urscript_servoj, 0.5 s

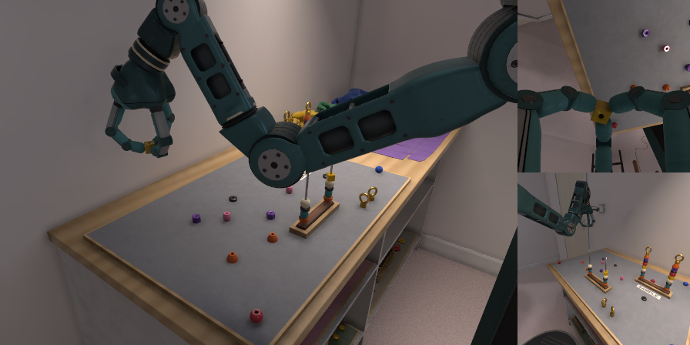R joints 11 53 97 15 -111 163, 598 -85 248, 1 -6 -100, -97 -26 0, 18, tips 0 -18 136, 14 8 136, -16 9 136. Torso joints 614. Base. Camera 352 498 510, 8 -89 -44, -99 -10 2
servoj([0.1980, 0.9229, 1.6900, 0.2629, -1.9421, 2.8378])
rq_move(225)
set_thumb([0.000, -0.018, 0.136])
set_index([0.014, 0.008, 0.136])
set_middle([-0.016, 0.009, 0.136])
set_torso([0.614])
set_base([0.000, 0.000, 0.0000])

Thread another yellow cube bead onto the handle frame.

servoj([0.1990, 0.9225, 1.6913, 0.2642, -1.9423, 2.8380])
rq_move(251)
set_thumb([0.000, -0.016, 0.136])
set_index([0.010, 0.005, 0.133])
set_middle([-0.012, 0.005, 0.133])
set_base([-0.002, 0.000, 0.2745])
